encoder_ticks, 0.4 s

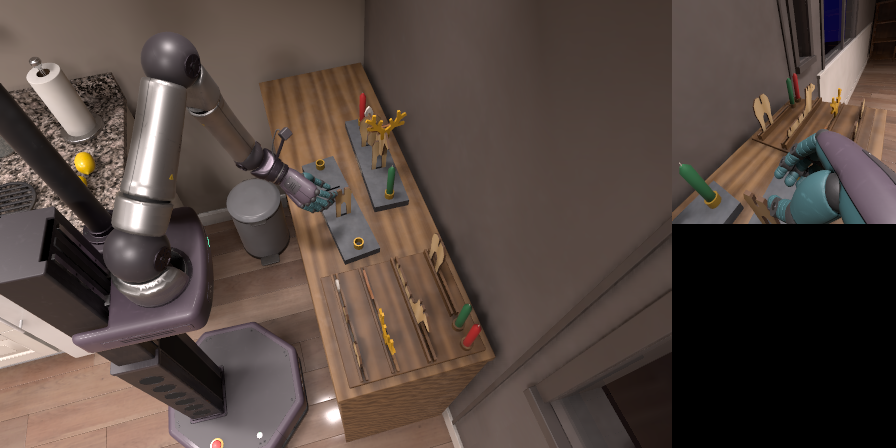R joints -59 51 -5 113 96 -53 41, 465 240 183, 70 21 -69, 30 -95 1, 18, tips 15 30 125, 21 64 125, 3 63 125, -12 65 122, -28 67 109. Torso joints 876. Base. Camera 364 -481 1142, 8 54 -84, 98 -21 -4
1380,2631,1986,3332,3140,1448,2511,18,15,30,125,21,64,125,3,63,125,-12,65,122,-28,67,109,876,0,0,2048

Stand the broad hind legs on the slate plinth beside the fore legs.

1515,2569,1884,3478,2594,1556,2747,19,16,30,125,21,63,125,4,64,125,-12,64,122,-28,66,109,876,0,0,2048
